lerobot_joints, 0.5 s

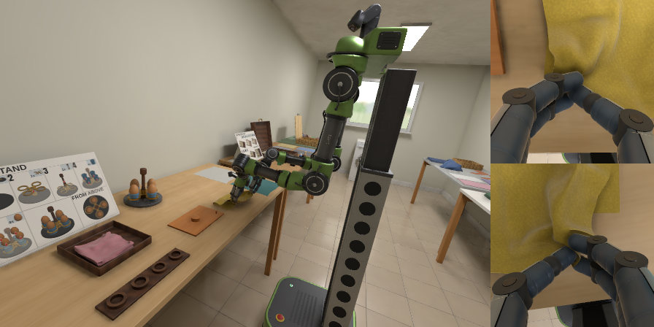R joints -24 -6 102 31 -66 111, 460 -17 879, 24 -2 -97, -13 -99 -2, 0, tips 0 -5 145, 12 5 148, -12 6 146. L joints 0 -3 100 41 -90 79, 488 150 878, 24 -2 -97, -13 -99 -1, 0, tips 0 4 144, 12 1 146, -12 -5 146. Torso joints 728. Base. Camera 26 1184 1381, 37 -89 -26, -91 -41 11
{"right_j1.pos": -23.5, "right_j2.pos": -5.8, "right_j3.pos": 102.4, "right_j4.pos": 30.6, "right_j5.pos": -65.8, "right_j6.pos": 111.2, "right_grip.pos": 0, "right_thumb_x.pos": 0.0, "right_thumb_y.pos": -5.1, "right_thumb_z.pos": 145.3, "right_index_x.pos": 11.5, "right_index_y.pos": 4.9, "right_index_z.pos": 147.7, "right_middle_x.pos": -11.5, "right_middle_y.pos": 6.3, "right_middle_z.pos": 146.3, "left_j1.pos": 0.4, "left_j2.pos": -3.0, "left_j3.pos": 99.8, "left_j4.pos": 40.6, "left_j5.pos": -89.6, "left_j6.pos": 79.3, "left_grip.pos": 0, "left_thumb_x.pos": 0.0, "left_thumb_y.pos": 4.3, "left_thumb_z.pos": 144.1, "left_index_x.pos": 11.5, "left_index_y.pos": 1.4, "left_index_z.pos": 145.6, "left_middle_x.pos": -11.5, "left_middle_y.pos": -4.6, "left_middle_z.pos": 146.0, "t1.pos": 727.8, "forward.pos": 0.0, "left.pos": 0.0, "turn_left.pos": 0.0}

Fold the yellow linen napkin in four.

{"right_j1.pos": -20.6, "right_j2.pos": -0.8, "right_j3.pos": 103.3, "right_j4.pos": 32.1, "right_j5.pos": -72.8, "right_j6.pos": 110.7, "right_grip.pos": 0, "right_thumb_x.pos": 0.0, "right_thumb_y.pos": 19.6, "right_thumb_z.pos": 131.0, "right_index_x.pos": 11.5, "right_index_y.pos": -17.3, "right_index_z.pos": 136.0, "right_middle_x.pos": -11.5, "right_middle_y.pos": -12.5, "right_middle_z.pos": 137.0, "left_j1.pos": -0.2, "left_j2.pos": 1.1, "left_j3.pos": 100.9, "left_j4.pos": 40.0, "left_j5.pos": -92.2, "left_j6.pos": 84.0, "left_grip.pos": 0, "left_thumb_x.pos": 0.0, "left_thumb_y.pos": -17.1, "left_thumb_z.pos": 131.4, "left_index_x.pos": 11.5, "left_index_y.pos": 17.2, "left_index_z.pos": 136.4, "left_middle_x.pos": -11.5, "left_middle_y.pos": 13.7, "left_middle_z.pos": 136.8, "t1.pos": 727.8, "forward.pos": 0.0, "left.pos": -0.1, "turn_left.pos": 0.0}
